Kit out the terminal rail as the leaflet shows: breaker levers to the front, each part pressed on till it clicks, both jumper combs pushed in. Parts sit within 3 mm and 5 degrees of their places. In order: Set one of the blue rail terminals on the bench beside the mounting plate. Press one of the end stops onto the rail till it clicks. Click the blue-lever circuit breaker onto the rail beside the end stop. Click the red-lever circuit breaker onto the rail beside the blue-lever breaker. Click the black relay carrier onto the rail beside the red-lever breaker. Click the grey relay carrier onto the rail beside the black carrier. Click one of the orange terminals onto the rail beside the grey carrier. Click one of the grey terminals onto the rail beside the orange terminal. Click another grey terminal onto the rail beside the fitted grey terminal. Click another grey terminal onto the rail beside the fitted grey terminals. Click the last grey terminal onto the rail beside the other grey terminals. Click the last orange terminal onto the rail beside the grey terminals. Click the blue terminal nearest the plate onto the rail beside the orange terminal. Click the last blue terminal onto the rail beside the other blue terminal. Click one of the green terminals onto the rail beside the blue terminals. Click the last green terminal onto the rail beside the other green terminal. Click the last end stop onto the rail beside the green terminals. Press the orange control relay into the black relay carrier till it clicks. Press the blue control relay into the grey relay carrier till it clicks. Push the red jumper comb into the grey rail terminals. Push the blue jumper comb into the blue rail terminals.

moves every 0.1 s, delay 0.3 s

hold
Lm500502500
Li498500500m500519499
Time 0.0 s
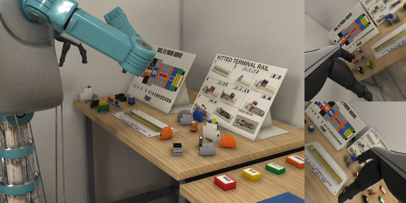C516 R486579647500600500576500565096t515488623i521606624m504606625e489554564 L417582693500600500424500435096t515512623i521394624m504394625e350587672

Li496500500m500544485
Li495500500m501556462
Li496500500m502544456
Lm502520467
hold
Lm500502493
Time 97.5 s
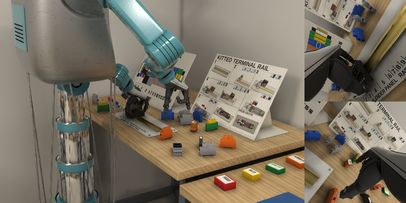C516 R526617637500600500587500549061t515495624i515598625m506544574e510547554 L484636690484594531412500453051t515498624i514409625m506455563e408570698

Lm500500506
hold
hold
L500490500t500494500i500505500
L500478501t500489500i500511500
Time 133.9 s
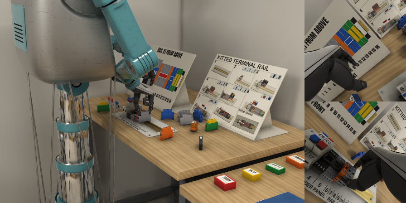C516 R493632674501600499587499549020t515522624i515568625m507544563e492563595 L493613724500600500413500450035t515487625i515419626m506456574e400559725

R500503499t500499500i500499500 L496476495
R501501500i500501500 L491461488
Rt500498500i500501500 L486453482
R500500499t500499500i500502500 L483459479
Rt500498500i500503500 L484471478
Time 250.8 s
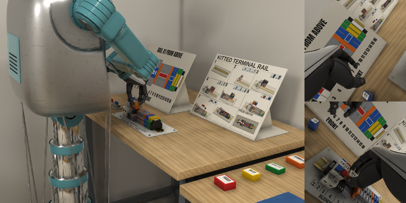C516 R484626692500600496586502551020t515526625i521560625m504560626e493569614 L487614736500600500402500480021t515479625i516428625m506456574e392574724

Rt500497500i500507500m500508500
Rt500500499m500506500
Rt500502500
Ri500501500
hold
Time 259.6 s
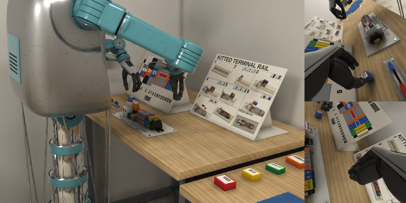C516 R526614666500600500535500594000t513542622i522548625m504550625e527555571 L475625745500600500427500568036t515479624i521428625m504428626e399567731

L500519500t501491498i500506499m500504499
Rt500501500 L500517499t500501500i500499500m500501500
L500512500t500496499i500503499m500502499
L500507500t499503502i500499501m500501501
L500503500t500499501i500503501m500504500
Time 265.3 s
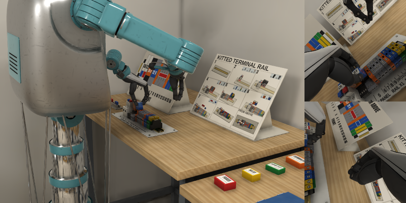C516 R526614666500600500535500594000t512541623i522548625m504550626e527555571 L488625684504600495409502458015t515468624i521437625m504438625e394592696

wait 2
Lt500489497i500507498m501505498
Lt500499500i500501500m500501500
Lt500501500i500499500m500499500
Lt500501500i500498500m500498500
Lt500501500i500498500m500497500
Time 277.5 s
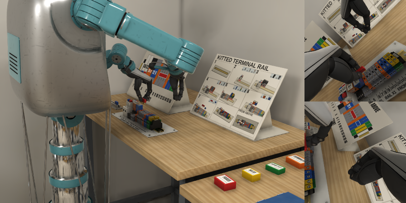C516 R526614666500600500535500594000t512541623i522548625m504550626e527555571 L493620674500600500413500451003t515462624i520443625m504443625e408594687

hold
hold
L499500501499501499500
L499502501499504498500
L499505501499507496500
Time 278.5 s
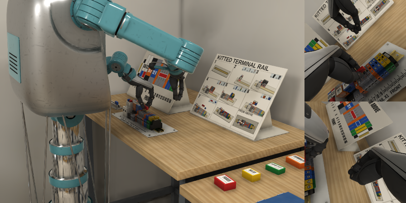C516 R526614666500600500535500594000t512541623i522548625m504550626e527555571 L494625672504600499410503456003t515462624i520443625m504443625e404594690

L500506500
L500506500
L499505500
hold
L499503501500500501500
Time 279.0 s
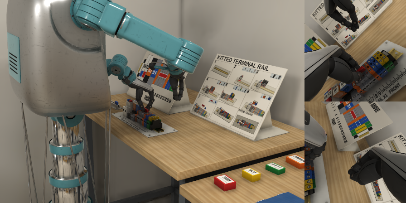C516 R526614666500600500535500594000t512541623i522548625m504550626e527555571 L494628672504600499410503457004t515462624i521443625m504443625e403594689

hold
Ri500501500
Rt501502500 Lt500488496i500509497m500504499
Lt500496499i500503499m500501500
L500502501t500501500i500499500m500499500
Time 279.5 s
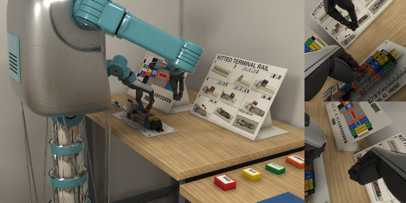C516 R526614666500600500535500594000t512541623i522548625m504550626e527555571 L494628672504600499410503457003t515462624i521443625m504443625e403594689

L500501500t500502500m500499500
Lt500502500i500498500m500498500
L500500500t500503500i500498500m500497500
Rt500502499 Lt500507500i500494500m500494500
Lt499510500i500493500m500494500
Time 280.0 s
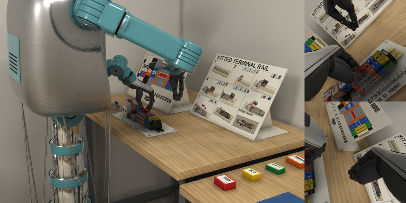C516 R526614666500600500535500594000t512541623i522547625m503550626e527555571 L494628672503600499410503457007t515463624i521441625m504441625e403594689

Lt500510500i500495500
Lt500508500
L500497500t500502500m500499500
L499489501t500498501
L497482505t500498501i500499500m500498500
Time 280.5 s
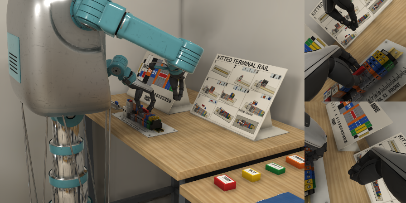C516 R526614666500600500535500594000t512541623i522547625m503550626e527555571 L494628672503600499410502457025t515475624i521434625m504435625e403594689

Ri501502500 L490480518
L481482534m500499500
L474487546500500501500e473487536
L471491552
L469495554500500501500
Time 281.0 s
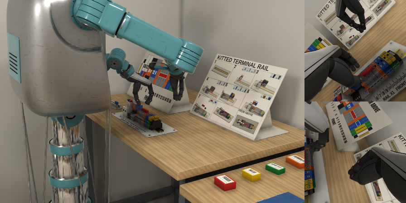C516 R526614666500600500535500594000t512541623i522547625m503550626e527555571 L489620680503600499410503457025t515473625i521434625m504433625e400593695

L469497554500500501500
L469500554501500501500
L470502554501500501500
L470505553
L472507549500500501500
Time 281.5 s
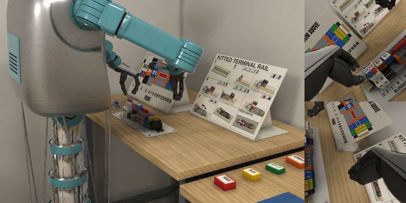C516 R526614666500600500535500594000t512541623i522547625m503550626e527555571 L473617709502600499410501457025t515473625i521433625m504433625e379579715

L478510539e481469516
L485510527
L491509515
L495508507501500501500
L498505503
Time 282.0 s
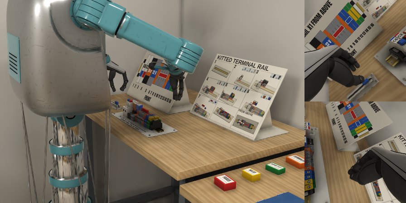C516 R526614666500600500535500594000t512541623i522547625m503550626e527555571 L460621732501600499410500457025t515473625i521433625m504433625e366561725

hold
hold
hold
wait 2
L500501499
hold
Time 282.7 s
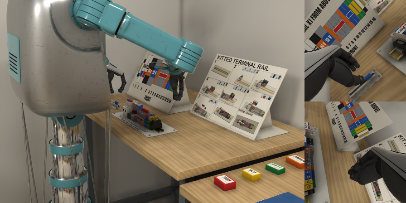C516 R526614666500600500535500594000t512541623i522547625m503550626e527555571 L459623734500600500410500457025t515473625i521433625m504433625e365561725

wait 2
L501507499500498500500t500498500
L501515499500496500500t500493498i500503499m500502499
L501521499t500497500i500502500m500502500
Ri500502500 L500523499500498499500t500496499i500502500m500501500
L500522500t501492498i500505499m500502499
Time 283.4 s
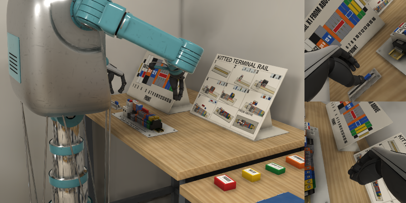C516 R526614666500600500535500594000t512541623i522547625m503550626e527555571 L459626733500600500410500455024t515472625i521433625m504433625e366564722

L500518500500499500500t500499500i500501500m500502500
L500511500t500498500i500504500m500504500
L500505500t499500501i500502501
Li500503501m500504501
Lt500498500i500504500m500504500
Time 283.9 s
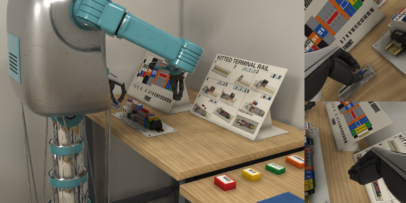C516 R526614666500600500535500594000t512541623i522547625m503550626e527555571 L459637733500600500412500453013t516466624i521438625m504437625e367570718

Lt500497500i500506500m500505500
Li500506500m500506500
L500500500t500502501i500502500
Lt500497499i500503498m500501499
Lt501489497i499507497m500501498
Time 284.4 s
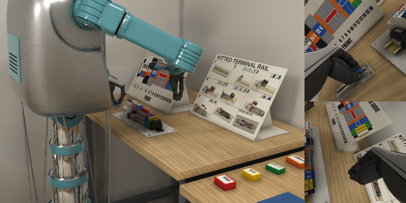C516 R526614666500600500535500594000t512541623i522547625m503550626e527555571 L459637733500600500412500453007t515464624i521443626m504442625e367570718

Lt502482493i499511495m500503497
Lt502482493i499512496m500505498
Lt502483493
Li499513495
L500498500t502484494m500506497
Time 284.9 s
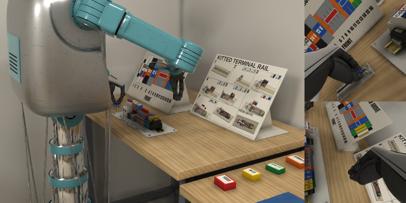C516 R526614666500600500535500594000t512541623i522547625m503550626e527555571 L459637733500600500412500453004t515463624i521444625m504443625e367570718

L500489500
L500478499
L504466492
L510459483
L519464468
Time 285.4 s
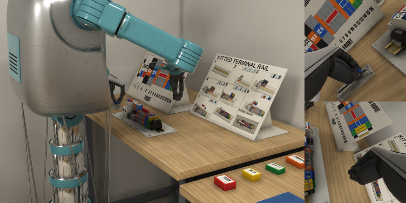C516 R526614666500600500535500594000t512541623i522547625m503550626e527555571 L459632733500600500412500453004t515463624i521444626m504444625e366568719

L527473453
L532481445500499500500
L534487443
L534493442
Ri500503500 L534496441e551528467
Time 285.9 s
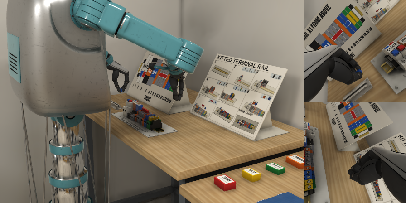C516 R526614666500600500535500594000t512541623i522547625m503550626e527555571 L468616717500600500412500452004t515463624i521444626m504444625e377577716

L533500441e550522465
Re502497501 L533503442499499500500e547517461
L533508443e542512459
L531512446500500500500e536506461
L524515457
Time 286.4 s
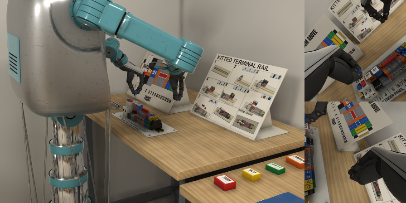C516 R526614666500600500535500594000t512541623i522547625m503550626e527554571 L489614682500600500413500451003t515463624i521444626m504444625e404592697

L516516471500500500500
L509515484
L504511493
Rt500501499 L501506498
hold
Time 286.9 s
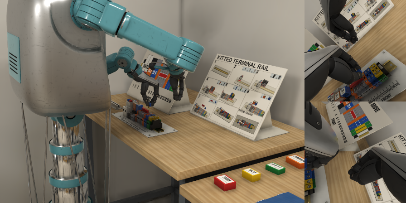C516 R526614666500600500535500594000t512541623i522548625m503550626e527554571 L500621662499600500413500451003t515463624i521444626m504444625e416594682

Lt501484494
Ri501503501
hold
L499502500500499498500
Rt500502500 L499505500501498497500
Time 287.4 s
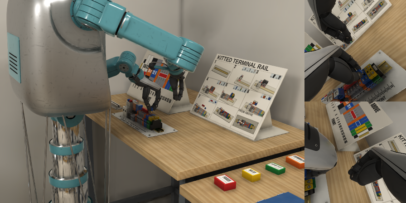C516 R526614666500600500535500594000t512541622i522548625m503550626e527554571 L500623661500600500413500451003t515463624i521444626m504444625e416594682

Ri500501500 L500506500
L500506500
L500506500
L500505500
L500505500
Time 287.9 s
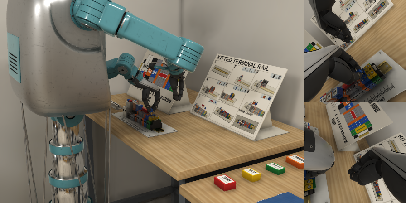C516 R526614666500600500535500594000t512541623i522547625m503550626e527554571 L500625661502600501414503449003t515463624i521444626m504444625e414594681

L500506500
L499506500
L499505500
hold
L499503500500500501500
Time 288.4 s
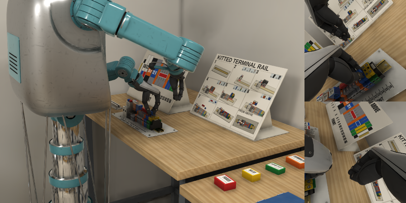C516 R526614666500600500535500594000t512541623i522547625m503550626e527554571 L500628661502600501414503449003t515463624i521444625m504444625e414594681

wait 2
Lt500492498i500506498m500503499
L500502500t500499500i500501500m500501500
L500501500t500501500i500499500m500499500
Lt500501500i500498500m500498500
Lt500502500i500498500m500497500
Lt500503500i500497500m500497500
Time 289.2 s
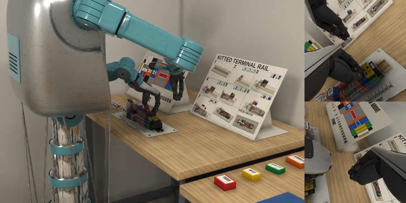C516 R526614666500600500535500594000t512541623i522547625m503550626e527554571 L500628661502600501414502449006t514464624i521443626m504443625e414594681

L500500500t500509500i500490500m500493500
Lt501511500i500489499
Lt501511500i500490499
L500497500t501506500i500498500
L500489500t500505500i500496500m500494500
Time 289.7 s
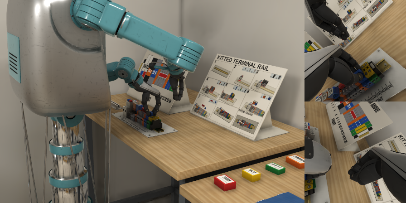C516 R526614666500600500535500594000t512541623i522547625m503550626e527554571 L500628661502600501414502449020t515471624i521435625m504436625e414594681

L499478502t500509501i500492501m500489500
L496465508t500513500i500486500m501484500e508497507
L493455517t500512500i500487500m501486500e509496513
L487455531t500508500e504496520
L481462542500500501500m500496500e495495527
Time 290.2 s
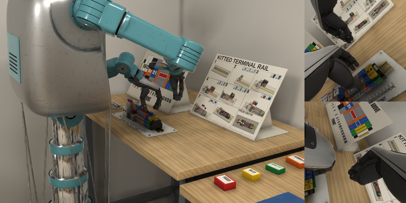C516 R526614666500600500535500594000t512541623i522547625m503550626e527554571 L499616663502600501414502449048t515485624i521422625m504422625e415594682

L478472550
L476482555500501501500
L475492556
L477499554500500501500
L481506543
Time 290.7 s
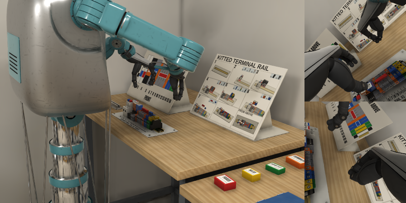C516 R526614666500600500535500594000t512541623i522547625m503550626e527554571 L489601686501600501413501450060t515491624i521416625m504416625e410591697

L487510530500500501500
L493510517
L497509507
L499506502
hold
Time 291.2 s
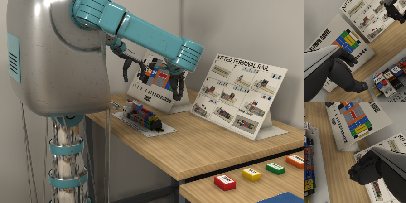C516 R526614666500600500535500594000t512541623i522547625m503550626e527554571 L481604706500600500413500450060t515491624i521416625m504416625e395587708

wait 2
Rt500499500i501506502m500502500
Rt500486502i502518503m499514501
Rt500471501i501533502m499524501
Rt501469501i500532500m501526500
Ri499524498m501519499
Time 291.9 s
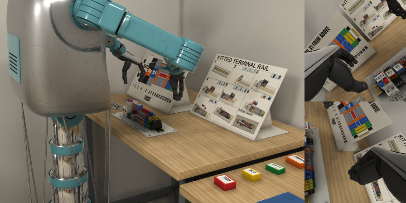C516 R526614666500600500535500594000t512539623i523552626m503553626e527554571 L480605706500600500413500450060t515491624i521416625m504416625e394587707

Ri499512498m501513499
Rt501497500i499504499
Rt501499500
Rt502500500
hold
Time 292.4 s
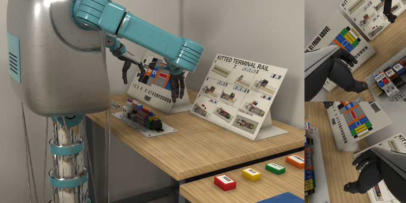C516 R526614666500600500535500594060t513509624i522585626m504582626e527554571 L480605706500600500413500450060t515491624i521416625m504416625e394587707

hold
Rt501501500
hold
hold
hold
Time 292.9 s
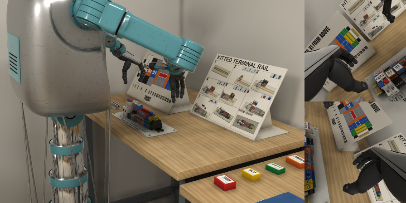C516 R526614666500600500535500594061t514509624i522585626m504584626e527554571 L480605706500600500413500450060t515491624i521416625m504416625e394587707

hold
hold
hold
hold
hold
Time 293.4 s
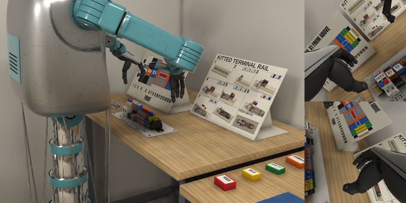C516 R526614666500600500535500594060t515509624i522585626m504584626e527554571 L480605706500600500413500450060t515491624i521416625m504416625e394587707

done
